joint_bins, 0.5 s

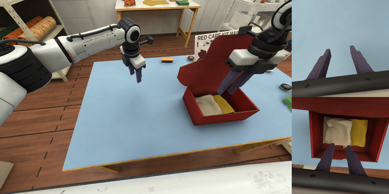R joints 123 71 -116 111 -78 92 -140, 402 -362 161, 0 0 -100, -5 -100 0, 35. L joints 89 5 -88 61 78 -82 -2, 606 4 94, 23 -2 -97, -83 -52 -19, 56. Torso joints 325. Base. Head -6 52. Camera 145 -7 487, 62 -6 -78, -10 -100 0

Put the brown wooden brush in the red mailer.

128 128 128 128 128 128 128 69 127 107 129 97 126 136 95 111 128 128 128 128 128 128
